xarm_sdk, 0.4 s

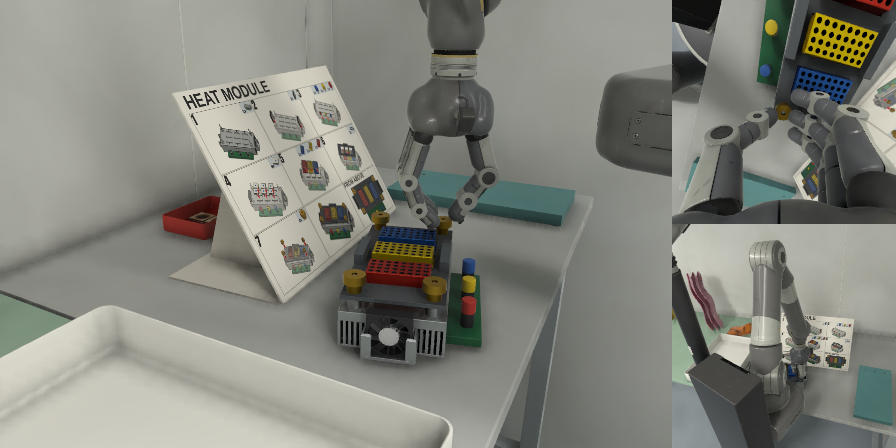R 378 84 106, 0 1 -100, 71 71 1, 13, tips 0 -20 176, 30 18 178, 0 16 178, -30 17 178. Base. Camera -68 699 361, 69 -63 -35, -68 -73 0
arm.set_servo_cartesian([378.4, 84.5, 106.3, 179.7, -0.1, 134.9])
arm.set_gripper_position(75)
arm.move_thumb(0.0, -20.3, 176.4)
arm.move_index(30.3, 17.6, 177.8)
arm.move_middle(0.0, 16.5, 177.9)
arm.move_ring(-30.3, 17.3, 178.0)
base.move(0.0, 0.0, 0.0)

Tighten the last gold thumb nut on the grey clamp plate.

arm.set_servo_cartesian([377.6, 85.0, 101.1, 180.2, -0.1, 82.4])
arm.set_gripper_position(97)
arm.move_thumb(0.0, -19.2, 176.6)
arm.move_index(30.3, 17.2, 178.5)
arm.move_middle(0.0, 21.0, 180.4)
arm.move_ring(-30.3, 17.5, 178.5)
